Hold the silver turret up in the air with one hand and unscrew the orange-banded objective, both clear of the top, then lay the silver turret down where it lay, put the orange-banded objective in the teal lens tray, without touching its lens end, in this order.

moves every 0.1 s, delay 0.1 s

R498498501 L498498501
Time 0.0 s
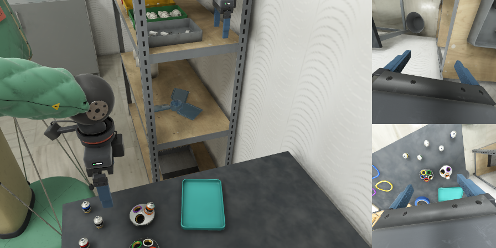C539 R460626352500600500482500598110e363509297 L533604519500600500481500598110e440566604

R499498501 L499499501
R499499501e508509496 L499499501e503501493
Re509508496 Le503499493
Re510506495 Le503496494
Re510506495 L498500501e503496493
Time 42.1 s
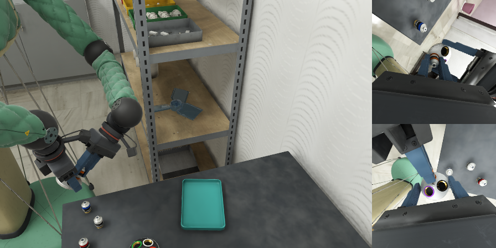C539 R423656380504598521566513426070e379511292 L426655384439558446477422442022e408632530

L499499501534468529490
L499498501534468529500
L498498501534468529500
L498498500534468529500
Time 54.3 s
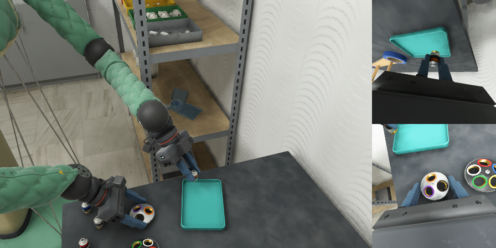C539 R472678369571570508513499401070e371557292 L509665392554579469549500587022e413625518

hold
R499499500
L498499501
L496502499500500499500
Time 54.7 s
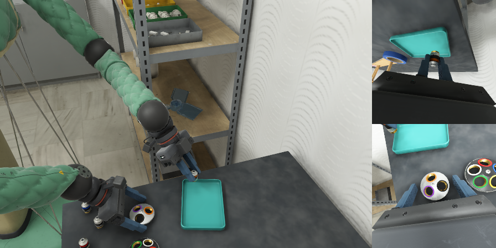C539 R473678369571570508513499401089e371557292 L509665392554579469549500587022e413626518

R498497501 L494505497
R498494501 L494508498
R498490501 L496510499
R497484500 L498510500e500497493
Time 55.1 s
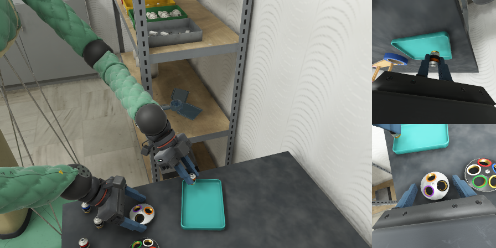C539 R472677369571570508513499401089e371556292 L507668391554578470549500587022e412627517

R494478500 L498509501
R490471500 L499507501
R486467499 L499506501
R481464499 L499504501
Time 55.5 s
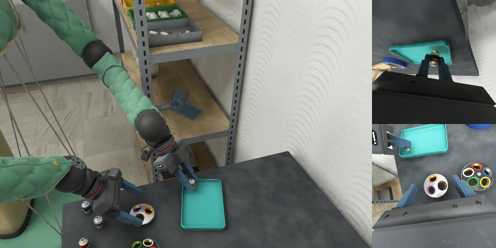C539 R470669369571570508513499401089e373546290 L507673391554578470549500587022e411627517

R478464499 L498504501
R480467499 L498502501
R482474499 L499500501
R487481499
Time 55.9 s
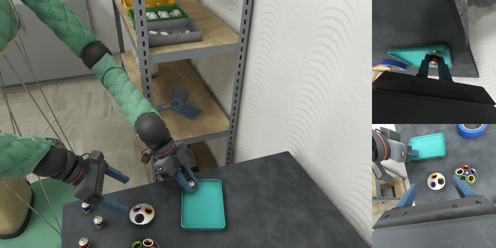C539 R462655368571570508513499401089e376525290 L507675391554578470549500587022e411628516

R491487499
R494493500 L499498500
R497497501
hold
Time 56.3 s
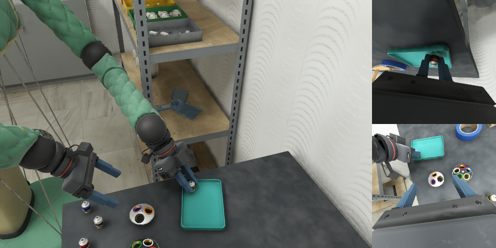C539 R458649367571570508513499401089e377515291 L507676391554578470549500587022e411627516

hold
R499498501
hold
hold
L499499501
hold
L499499501
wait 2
L499499501500500500513
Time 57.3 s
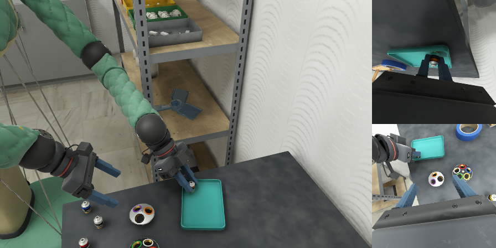C539 R458649367571570508513499401089e377516291 L507676391555578469549500587022e410628516

hold
hold
hold
L498496501
L498493501
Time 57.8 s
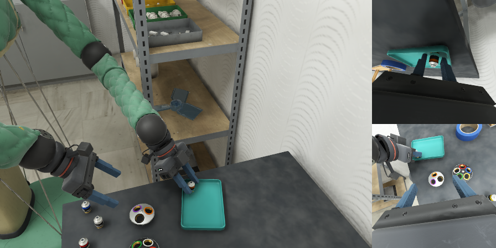C539 R458649367571570508513499401089e377516291 L507676391554578470549500587035e410628516

L498489501
L497485502
L495480504500500500525
L492475505
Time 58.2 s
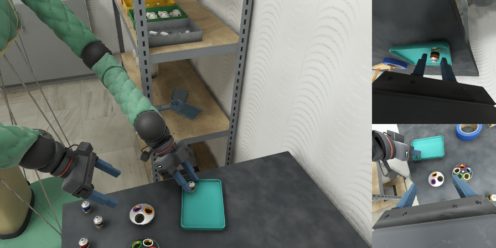C539 R458649367571570508513499401089e377516291 L506671391554578470549500587035e411628518

L489471507e505496505
L487468508e506496507
L486470508e504497506
L487473508e503499504
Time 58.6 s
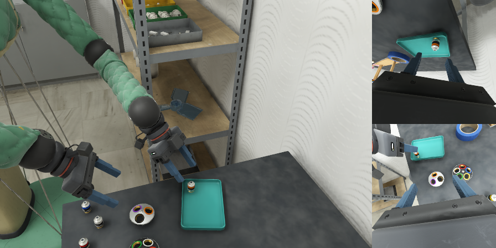C539 R458649367571570508513499401089e377516291 L502661393554578469549500587060e412627522

L489478506e503498502
L491484505
L494490503
hold
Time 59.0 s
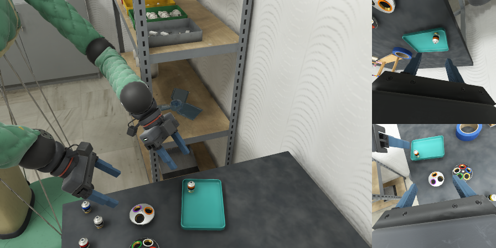C539 R458649367571570508513499401089e377516291 L497651396554578469549500587060e413628526

hold
hold
hold
hold
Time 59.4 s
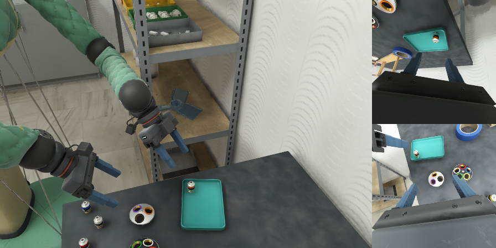C539 R458649367571570508513499401089e377516291 L497651396554578470549500587060e413628526

hold
hold
hold
hold
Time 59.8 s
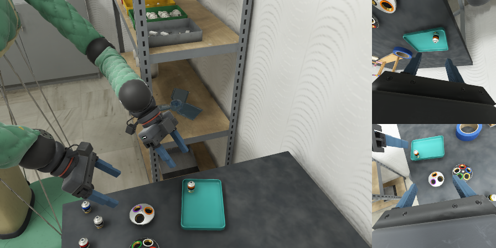C539 R458649367571570508513499401089e377516291 L497651396554578470549500587060e413628526

done
